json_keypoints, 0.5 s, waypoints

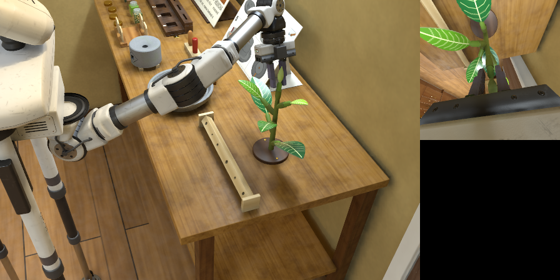R 855 66 282, 7 -40 -91, 99 16 1, 24. Base. Camera 416 -1002 1088, 16 72 -68, 98 -21 1
{"arm": {"points": [845.9, 113.4, 391.7, 833.3, 62.2, 281.7, 876.3, 69.2, 282.2]}, "base": [0.0, 0.0, 0.000]}

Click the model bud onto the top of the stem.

{"arm": {"points": [830.0, 135.3, 417.5, 816.1, 84.6, 307.4, 859.2, 91.5, 307.5]}, "base": [-0.1, 0.1, 0.001]}
